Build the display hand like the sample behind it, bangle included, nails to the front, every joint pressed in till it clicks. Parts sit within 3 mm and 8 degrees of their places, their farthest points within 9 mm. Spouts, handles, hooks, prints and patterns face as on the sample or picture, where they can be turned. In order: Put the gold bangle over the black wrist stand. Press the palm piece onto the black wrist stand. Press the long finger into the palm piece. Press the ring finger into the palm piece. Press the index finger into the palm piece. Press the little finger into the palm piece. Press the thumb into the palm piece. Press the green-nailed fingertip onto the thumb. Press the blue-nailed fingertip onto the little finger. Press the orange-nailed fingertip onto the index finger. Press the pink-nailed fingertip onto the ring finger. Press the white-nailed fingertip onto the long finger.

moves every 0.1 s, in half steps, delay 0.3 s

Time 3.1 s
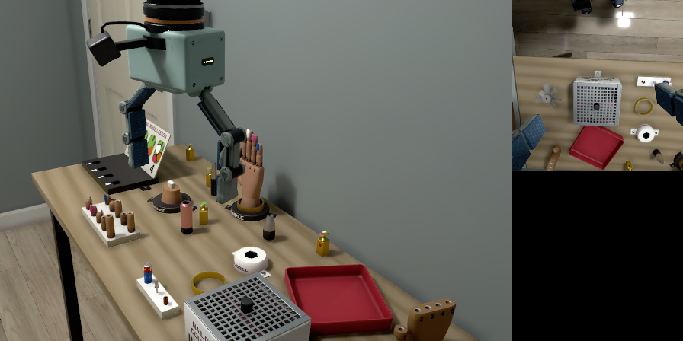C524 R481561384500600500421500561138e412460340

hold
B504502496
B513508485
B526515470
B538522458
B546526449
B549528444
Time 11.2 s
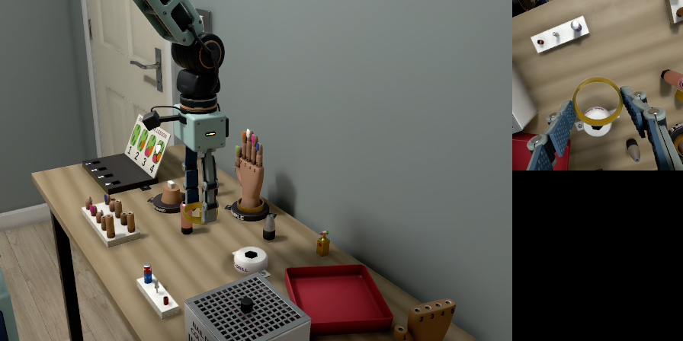C524 R479603454500600500451500587065e435472410

R464506599503504500500
R464508599503504500500
R465508595501504499500
R463510594
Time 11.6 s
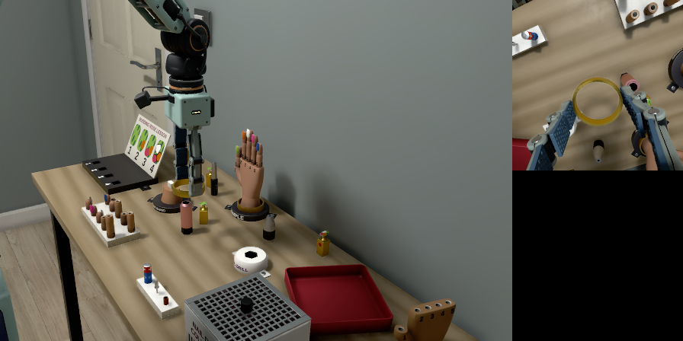C524 R471602475499600499453500588065e431477420

R463514594501504501500
R464522597501504501500
R466532591
R471544574503502500500
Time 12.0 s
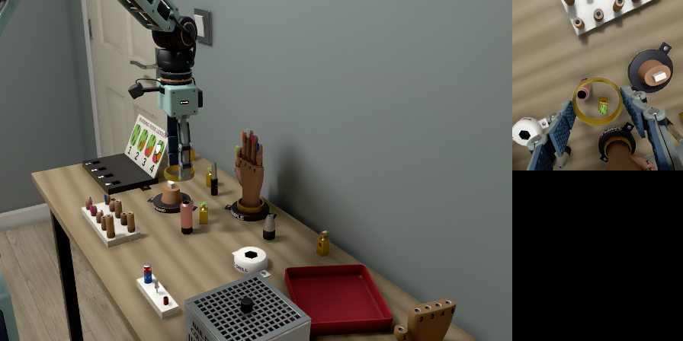C524 R463604496500600499456501590065e428486431

R479550556
R490542532
R496532513
R499514501
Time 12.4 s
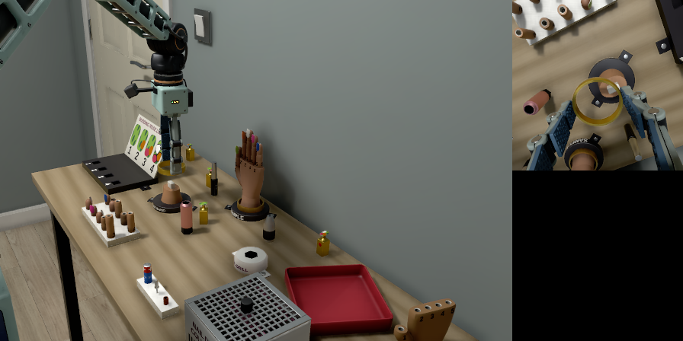C524 R455611516499600499458501591065e427501443

hold
hold
hold
R503508500
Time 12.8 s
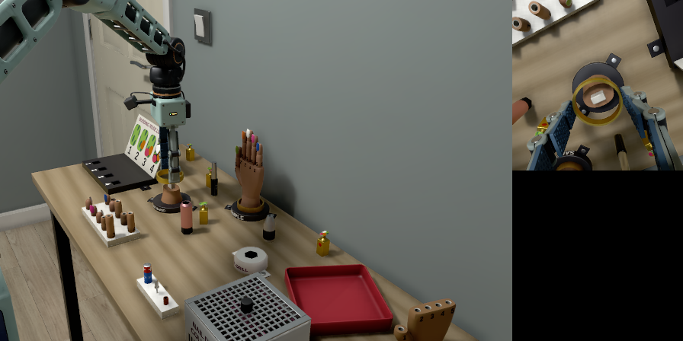C524 R454618520499600500459499591065e427508447

R504518501
R503528503
R501534501
R501538501
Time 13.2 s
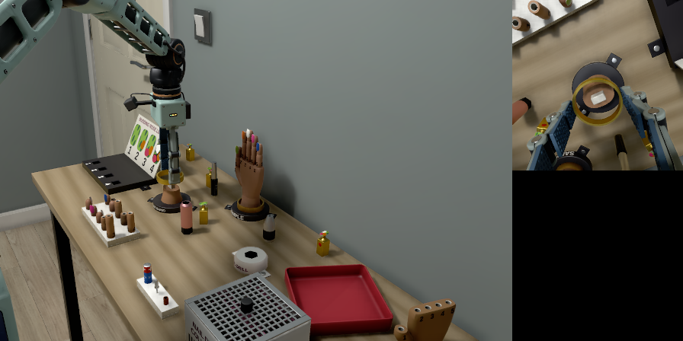C524 R454619520499600500459499591065e427508447

R501538501
R500534500
R499530499
R500522500
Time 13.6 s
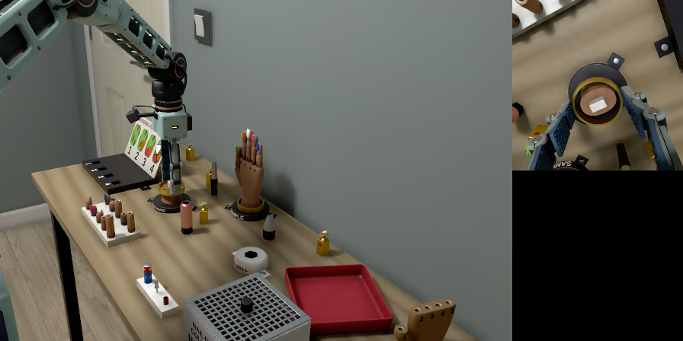C524 R454626520499600500459500591065e428512448

R500514500
R500506500
hold
hold
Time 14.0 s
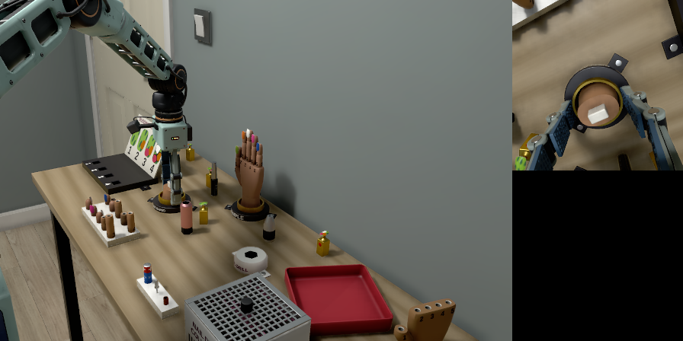C524 R454632520499600500459499591065e428516450

R500500500
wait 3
R500502500500500500514
hold
hold
